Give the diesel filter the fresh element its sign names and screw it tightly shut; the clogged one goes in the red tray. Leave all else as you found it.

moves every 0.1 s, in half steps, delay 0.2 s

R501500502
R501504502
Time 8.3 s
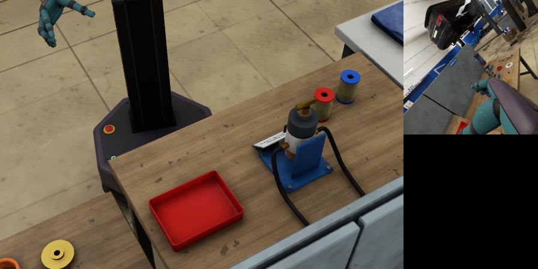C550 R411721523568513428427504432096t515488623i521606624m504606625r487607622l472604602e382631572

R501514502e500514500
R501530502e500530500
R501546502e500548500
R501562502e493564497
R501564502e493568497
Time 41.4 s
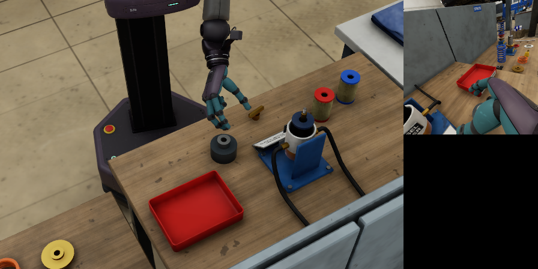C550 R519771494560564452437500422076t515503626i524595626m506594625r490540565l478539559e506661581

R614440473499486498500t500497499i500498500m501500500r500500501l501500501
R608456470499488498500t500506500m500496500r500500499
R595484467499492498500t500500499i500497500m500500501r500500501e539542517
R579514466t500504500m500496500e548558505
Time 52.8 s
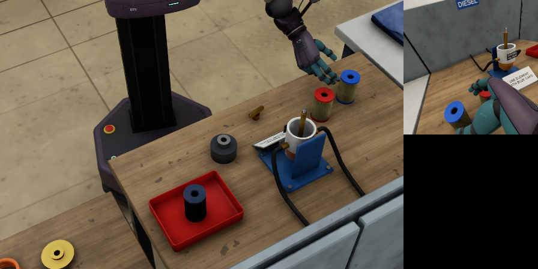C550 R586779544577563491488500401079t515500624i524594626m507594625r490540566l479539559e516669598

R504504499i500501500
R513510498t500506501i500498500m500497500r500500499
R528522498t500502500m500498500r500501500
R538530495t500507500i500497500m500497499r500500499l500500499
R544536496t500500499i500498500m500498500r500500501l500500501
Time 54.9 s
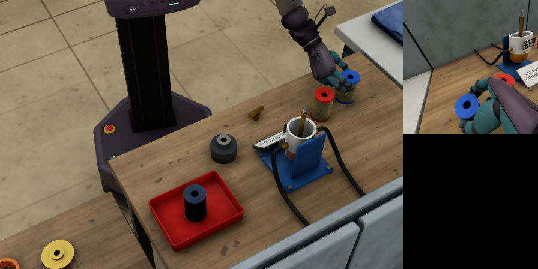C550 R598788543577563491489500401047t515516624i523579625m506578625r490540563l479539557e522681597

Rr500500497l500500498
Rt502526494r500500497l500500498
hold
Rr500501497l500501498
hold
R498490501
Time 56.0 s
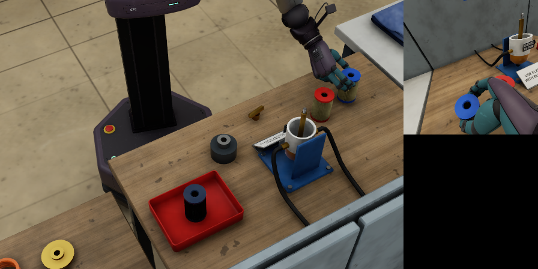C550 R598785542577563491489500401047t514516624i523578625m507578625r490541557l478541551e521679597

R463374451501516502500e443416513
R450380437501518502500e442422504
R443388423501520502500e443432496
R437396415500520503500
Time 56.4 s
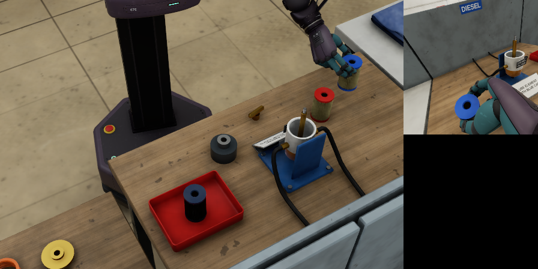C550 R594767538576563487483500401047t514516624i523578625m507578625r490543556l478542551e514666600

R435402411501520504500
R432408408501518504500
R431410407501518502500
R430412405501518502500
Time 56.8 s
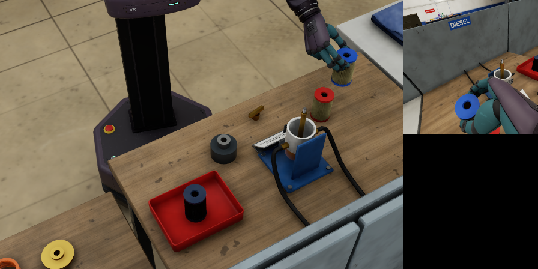C550 R585751525573565479473500404047t514516624i523578625m507578625r490543556l478542551e504655599

R428412406501520502500
R427412404500520503500
R426416403501520504500t503526494
R427422400501520504500
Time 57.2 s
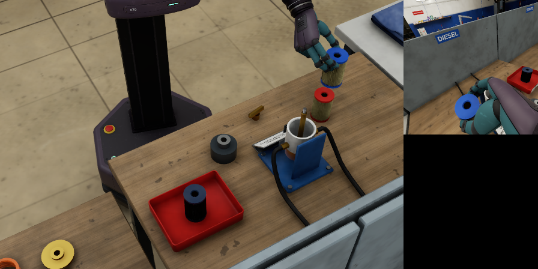C550 R574737509570566472463500407047t514516624i523578625m507578625r490543556l478542551e495648594

R427444400501520504500
R428476402500520503500
R439508418500516503500e508514470
R459528446e523520481
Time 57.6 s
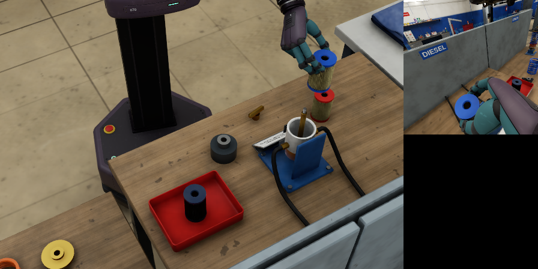C550 R563725493565568465453500412047t515516624i523578625m507578625r490543556l478542551e487643587

R477530475
R489520491500502500500
hold
hold
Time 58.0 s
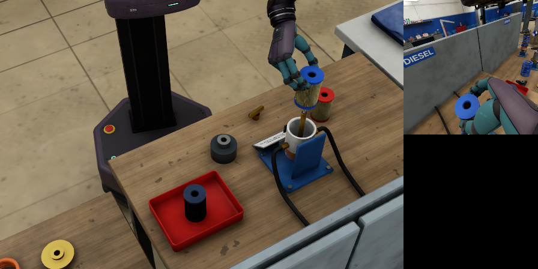C550 R555728482561568461447499415047t515516624i523578625m507578625r490543556l478542551e489646583

hold
hold
R498506504499500496500
R500516503500500493500
R500528503
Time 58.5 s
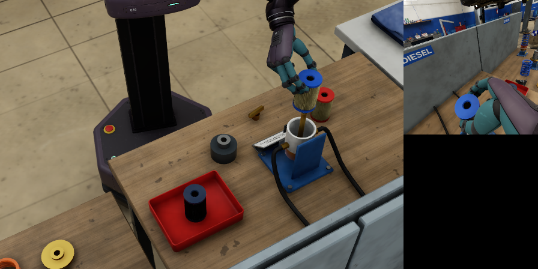C550 R554729481561568461446499416047t515516624i523578625m507578625r490543556l478542551e489646583

R498534501
R497540502
R497546502
R497562502
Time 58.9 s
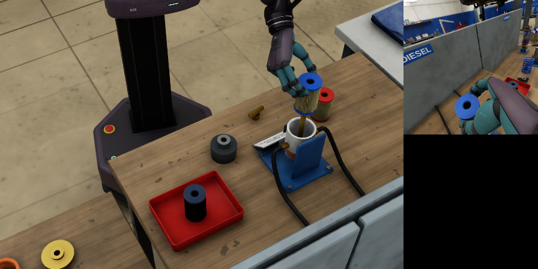C550 R555732482563567461446501416047t515516624i523578625m507578625r490543556l478542551e492648584

R496578501e563552509
R497596502500500500500e569562507
R498606504e569568500
R499608506
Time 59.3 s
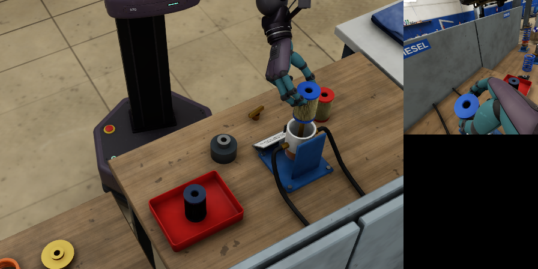C550 R554742481564566460446501416047t517517624i524578625m507578625r490543556l478542551e501655585

R498606504
R498592504
R498576504t498525494i499487498
R498558504
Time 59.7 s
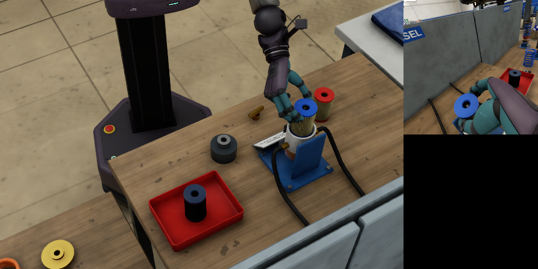C550 R555756481564566460446500416047t518517624i524578625m507578625r490543556l478542551e508662583

R498544504
R497528502
Rt498519496i499490499m499490498
R498510501t499507500i500497500m500497500
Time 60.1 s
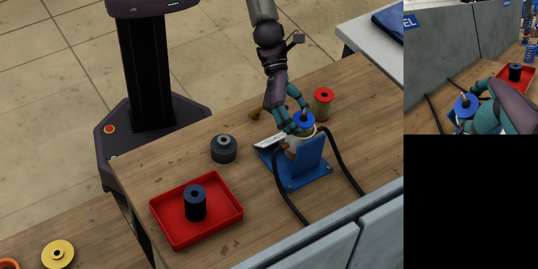C550 R555765481564566460446500416047t517516624i524578625m507578625r490543556l478542551e510667579

R500504503t500499500i500501500m500501500
R500496503t499497500i500503500m500503500
R500490503t500496500i500506500m500506500
Rt498484500i499517500m499517500r500498503l500499504
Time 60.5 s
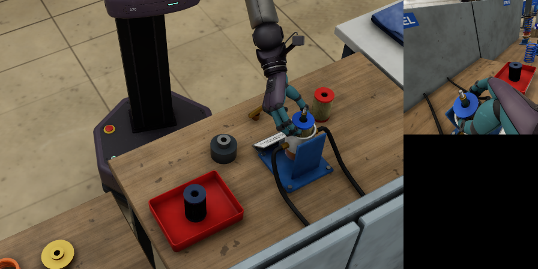C550 R554766481564566460446500416050t518514625i524579625m507578625r490543556l478542551e511668579

Rt498486500i499513500m499518500r500497504l500499503
R497494502t498490500i500507500m499510500r500499505l501498506
Rt499498500m500501500r500499503l500500503
Ri500499500m500497500l500500503
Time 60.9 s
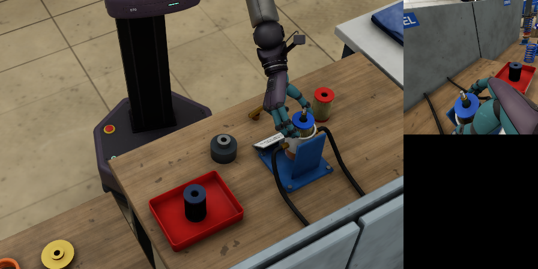C550 R555766482563566460446501416076t516502625i524593626m507593625r490541558l478541553e510667579

Rr500500502l500500502
R492492503r500500502
R483484510r500500502
R465468520r500500502l501500501
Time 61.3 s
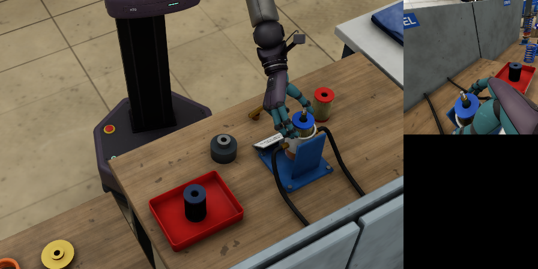C550 R555765482563566460446501416078t515500625i524593626m506594625r490541563l478540558e510667579

R444450532r500500502
R423454540500502500500t500498500i500502500m500502500r500500502
R401484541500508500500l500499501
R386522539501512502500t500496500i500504500m500504500
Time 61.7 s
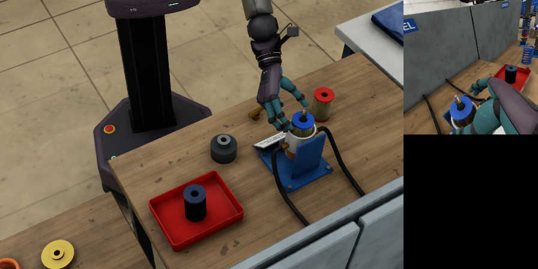C550 R549760485563566460446501416078t515500625i524593626m506594625r490540565l479540559e507662581

R378550535501514502500e482494478
R376562532501514502500t500496500i500504500m500504500
R374566530501516502500
R374570530501516502500t500497500i500503500m500503500
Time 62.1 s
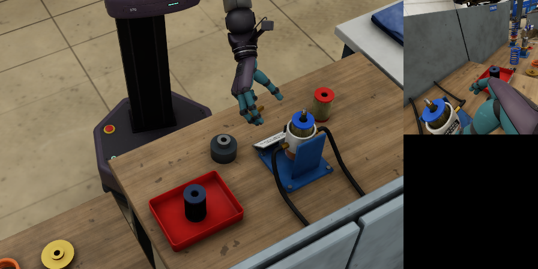C550 R532763491560567457441501419087t515496625i524597626m507597625r490540566l479539560e500655580

R376576529501516502500
R385582528501516502500t500498500i500502500m500502500
R395588525501516502500
R417584522501514502500e533574450
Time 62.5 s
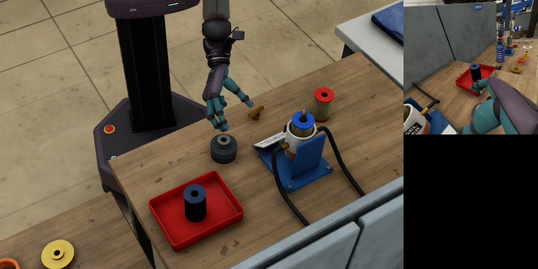C550 R512775495556568452434500424093t515493624i524601626m507600625r490540566l479539560e500659573

R440570516500512503500
R464548511
R482526506
hold
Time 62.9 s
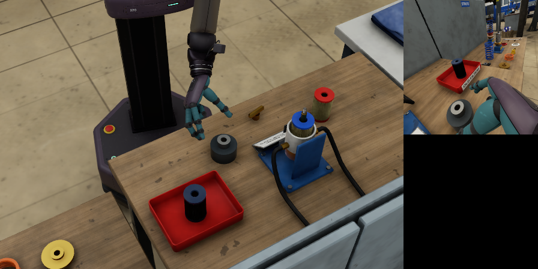C550 R499788498551568448429500430095t515492624i524602626m507601625r490540566l479539560e504669564

hold
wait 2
R502504496t500501500i500499500
R509512491t500502500i500498500m500498500
R517526483t500508502i500498501m500496501l500500499
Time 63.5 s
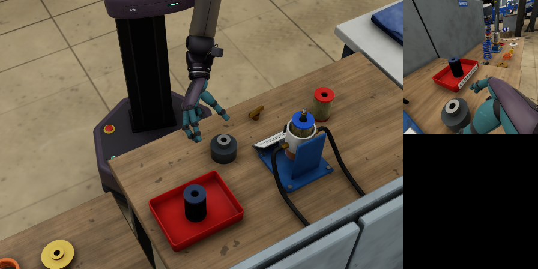C550 R498790498550569447428499430095t515492624i524602626m507601625r490540566l479539560e506673563

R524534475t500503500i500497500m500497500l501500500
R530542469t500508501i500497500m500496500l500500499
R530542466t500499499m500499499l500500501
R526536471t500506501i500498500m500496500l500501500
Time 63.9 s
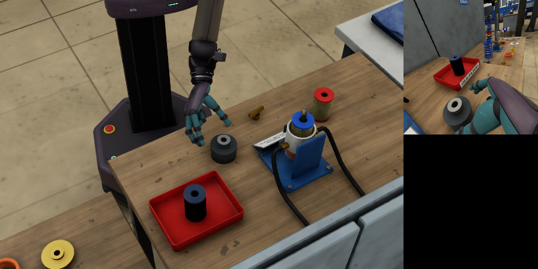C550 R500793496550569447428499430087t515497625i524599626m507598626r490540566l479539559e507676561

R518528480t500497499i500500499m500501500l500500501
R510516490
R504506495
Ri500501500
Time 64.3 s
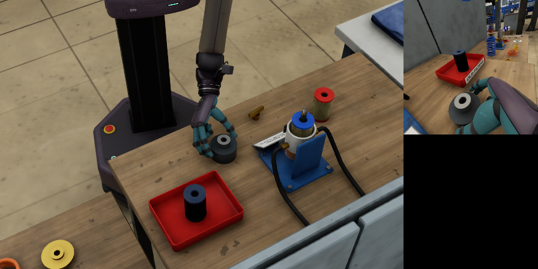C550 R505800491550569447428499430080t515501625i524596626m507595625r490540566l478539559e509682559

Rt500506500i500493500m500494500
Rt500513500i500486500m500488500
Rm500488500
Rt500504500i500498500m500498500l501500499
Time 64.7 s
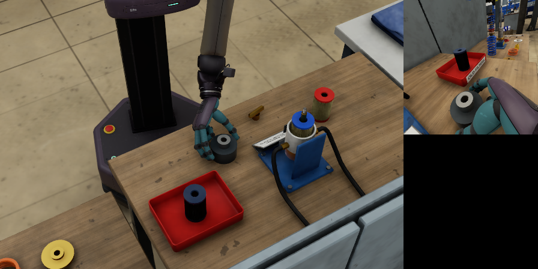C550 R506801490550569447428499430083t515498624i524596625m507596625r490540566l478539560e509683559

Rt501514501i499495501m500497500r500500498l501501498
Rt501526499i499489501m500492499r500500497l501500497
Rt502530497i499485500m499488498
Rt501528497m499487498r500500497l501500497
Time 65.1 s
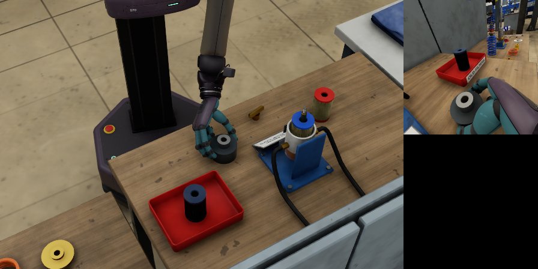C550 R506801490550569447428499430069t515505625i524589625m507589625r490540565l479539559e509683559

Rt501528496i499483499m500486498r500500497
Rl501500498
Rr500500497l500500498
hold
Rr500501497l500500498
R498492501
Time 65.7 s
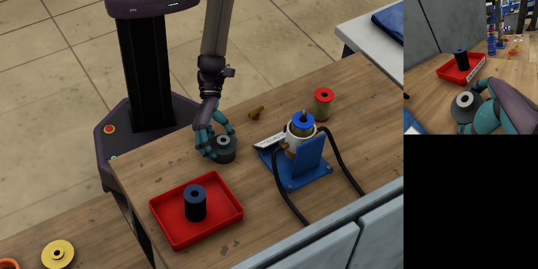C550 R506801490550569447428499430067t515507625i524588626m507589625r490540560l479539554e509683559

R498480501t502529496l500501498
R501454502r499501498
R506424501499498498500
R514398500499496498500e472412544
R528384495500494500500t504529497r500502499l500501499e466402556
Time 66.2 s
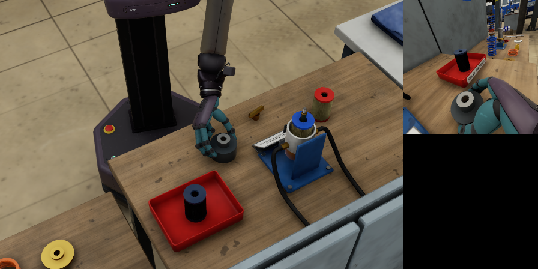C550 R506798490550569448428499430067t514507624i524588626m507589625r490541557l479540552e509681559

R540376494500492500500e463402565
R549374492500490500500e458406569
R553374492500488500500e458416572
R556376489501488502500
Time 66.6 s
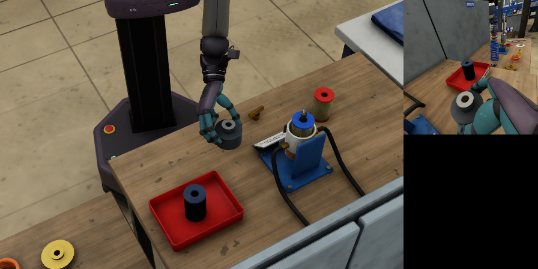C550 R511779489552568449431499428067t515506625i524588626m507588625r490543556l478541551e502663570

R564378489500488500500
R570382487500488500500
R577386487500488500500
R583392485500488500500
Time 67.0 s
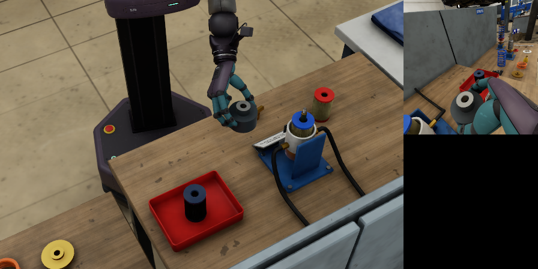C550 R519762488554569452435499424067t515506625i524588626m507588625r490543556l478541551e497654579

R593400486500488500500
R603412483500488500500
R610436483500488500500
R612468482500488500500
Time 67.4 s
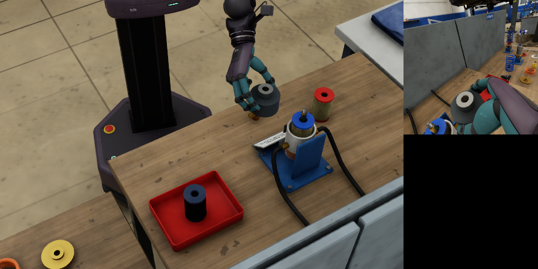C550 R532745485557569456440499420067t515506625i524588626m507588625r490543556l478541551e496649589

R594496485500490500500
R565518491
R532522497500496500500
R510516500
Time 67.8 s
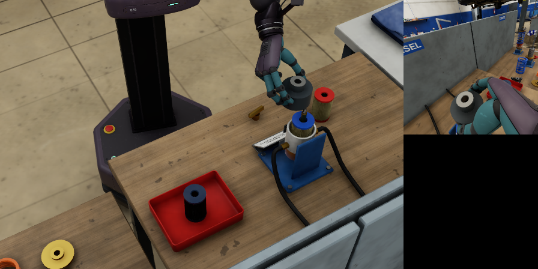C550 R550738482560570460445499417067t515506625i524588626m507588625r490543556l478541551e496650587

hold
hold
hold
R497510502
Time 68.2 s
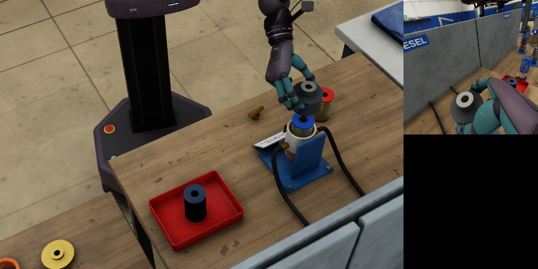C550 R554741482560570461446499416067t515506625i524588626m507588625r490543556l478541551e499653585

R497526502
R497546502e543538512
R498560501e556552517
R498570501
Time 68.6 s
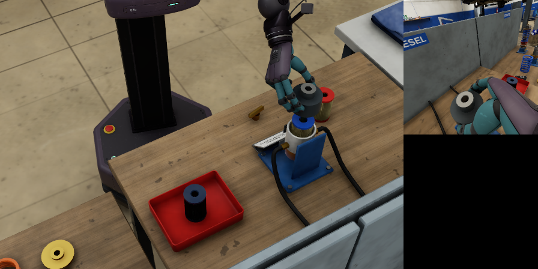C550 R554744482560570461446499416067t515506625i524588626m507588625r490543556l478541551e500654585

R497572502
R497566502
R495556503
R497546502e535548512
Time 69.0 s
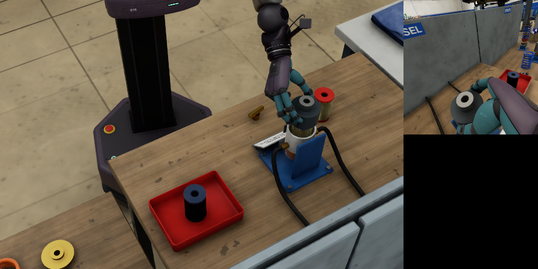C550 R555756482560570461446499416067t515506625i524588626m507588625r490543556l478541551e512665589

R495536503e526538506
R496524501e517526503
Rt502522498i498488500m500490499
Rt501508500i499496500m500497500
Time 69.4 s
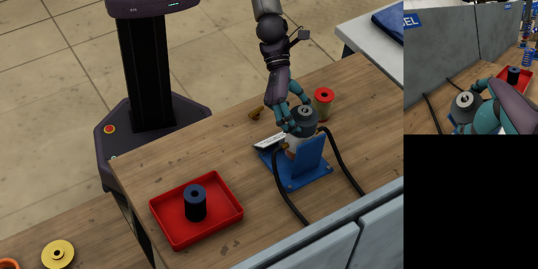C550 R555763482560570461446499416067t515506625i524588626m507588625r490543556l478541551e516671590

Rt499499500i500501500m500501500
R497502502t499497500i500503500m500503500
Rt499496500i500505500m500505500
R497500502t499486499i500514500m500515500r500498504l500500503
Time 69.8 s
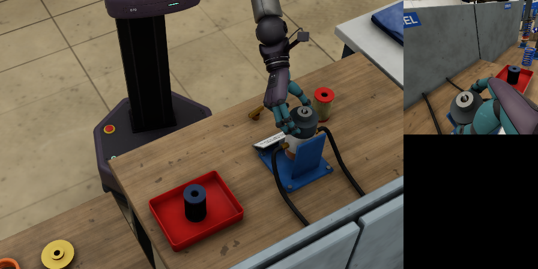C550 R555763482560570461446499416070t516504625i524589625m507589625r490543556l478541551e517672590

Rt500488499i500510500m500511500l500499503
Rt500492500r500498507l501498506
Rt500499500r500500504l500499504
Rr500500503l500500503
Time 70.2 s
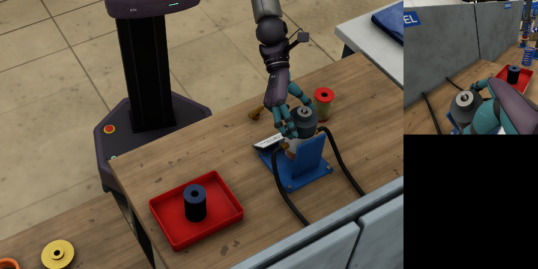C550 R555764482560570461446499416095t515491624i524599626m507602625r490541560l478540554e517672590

Ri500504499r500500502l500500502
Rr500500502
Rr500500502l501500502
Rr500500502
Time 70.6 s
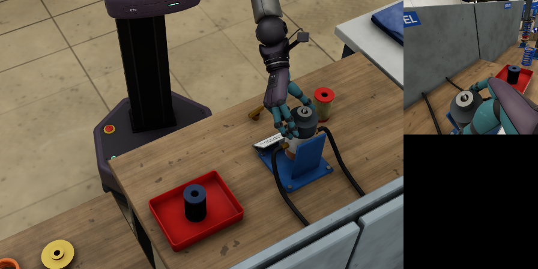C550 R555764482560570461446499416094t515492624i524599626m507602625r490541563l478540558e517672590

Rl501500501
R491492504r500499501
R483482510
R468466520m499499500
R450446533500498500500
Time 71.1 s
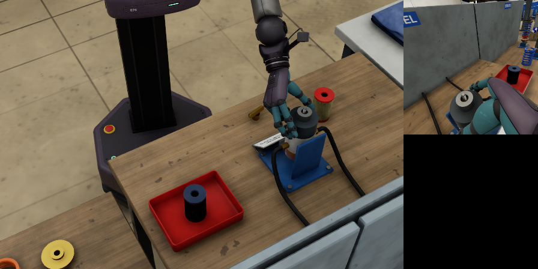C550 R554763482560570461446499416095t515492624i524602626m507602625r490540566l479540559e517672590

R436442545499492506500t500504500i500498500m500495500
R433452555500480514500m500496500
R440474557499470523500t500505500i500492499m500495500
R453496555500462527500t500505500i500497499m500495500
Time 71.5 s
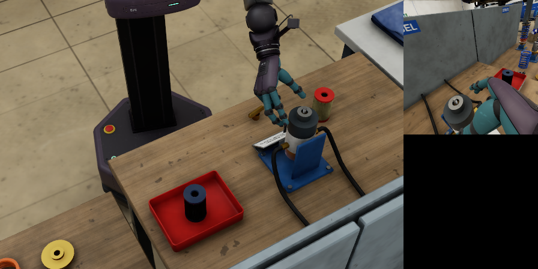C550 R547756487560570462448498415091t515494624i524600626m506599625r490540566l479540559e510663591

R465514551498458528500t500505500i500492499m500495500
R473528549498458528500t500505500i500495500m500495500
R476536546498458528500t500505500i500494500m500495500
R477540543499458530500t500505500i500494500m500495500
